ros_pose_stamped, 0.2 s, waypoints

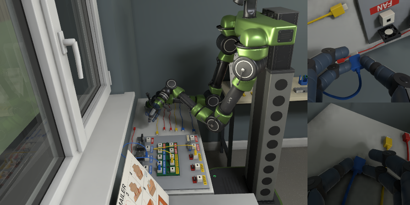R 599 -368 19, 9 -86 -50, -90 -28 33, 16, tips 0 -16 146, 12 23 146, -12 11 144. L 577 13 108, 49 11 -86, 34 89 30, 12, tips 0 10 145, 12 -23 147, -12 -17 146. Base. Camera 453 1363 877, 6 -90 -44, -100 -3 -8
right_pose: {position: {x: 0.5991, y: -0.3680, z: 0.0187}, orientation: {x: 0.741, y: -0.446, z: 0.302, w: 0.401}}
right_gripper: {position: 0.0159}
right_thumb: {thumb_x: 0.0000, thumb_y: -0.0161, thumb_z: 0.1464}
right_index: {index_x: 0.0115, index_y: 0.0226, index_z: 0.1463}
right_middle: {middle_x: -0.0115, middle_y: 0.0112, middle_z: 0.1440}
left_pose: {position: {x: 0.5769, y: 0.0126, z: 0.1075}, orientation: {x: 0.207, y: 0.943, z: 0.109, w: 0.238}}
left_gripper: {position: 0.0125}
left_thumb: {thumb_x: 0.0000, thumb_y: 0.0100, thumb_z: 0.1448}
left_index: {index_x: 0.0115, index_y: -0.0226, index_z: 0.1465}
left_middle: {middle_x: -0.0115, middle_y: -0.0166, middle_z: 0.1455}
base: {forward: 0.0000, left: 0.0000, turn_left: 0.000}

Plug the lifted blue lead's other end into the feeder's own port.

right_pose: {position: {x: 0.5978, y: -0.3687, z: 0.0163}, orientation: {x: 0.742, y: -0.445, z: 0.298, w: 0.402}}
right_gripper: {position: 0.0011}
right_thumb: {thumb_x: 0.0000, thumb_y: -0.0024, thumb_z: 0.1419}
right_index: {index_x: 0.0115, index_y: 0.0227, index_z: 0.1463}
right_middle: {middle_x: -0.0115, middle_y: -0.0099, middle_z: 0.1322}
left_pose: {position: {x: 0.5769, y: 0.0122, z: 0.1077}, orientation: {x: 0.207, y: 0.943, z: 0.109, w: 0.238}}
left_gripper: {position: 0.0002}
left_thumb: {thumb_x: 0.0000, thumb_y: -0.0062, thumb_z: 0.1375}
left_index: {index_x: 0.0115, index_y: -0.0232, index_z: 0.1463}
left_middle: {middle_x: -0.0115, middle_y: 0.0061, middle_z: 0.1353}
base: {forward: -0.0001, left: -0.0001, turn_left: -0.001}
